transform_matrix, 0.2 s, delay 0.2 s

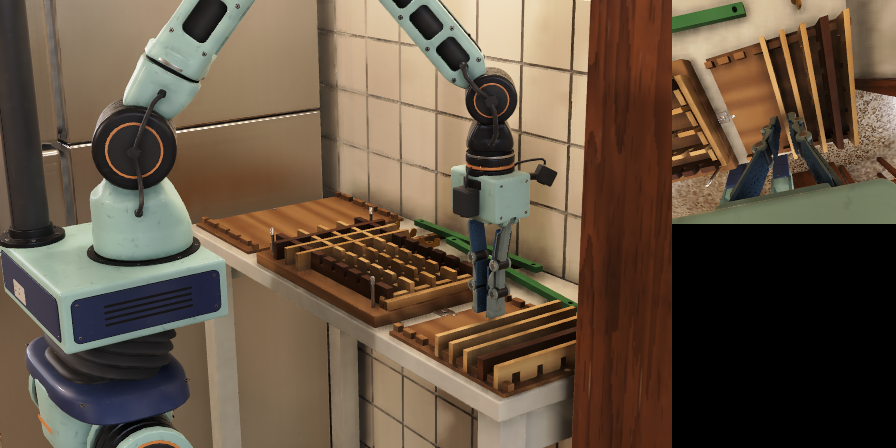R 424 -240 61, 1 0 -100, 1 -100 0, 16. Base. Camera -465 -1295 590, 50 81 -29, 85 -53 -3
matrix: 1.000 0.006 0.007 0.424 0.006 -1.000 -0.001 -0.240 0.007 0.001 -1.000 0.061; gripper: 0.016
base: 0.000 0.000 0.000

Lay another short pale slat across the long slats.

matrix: 1.000 0.006 0.007 0.424 0.006 -1.000 -0.001 -0.241 0.007 0.001 -1.000 0.039
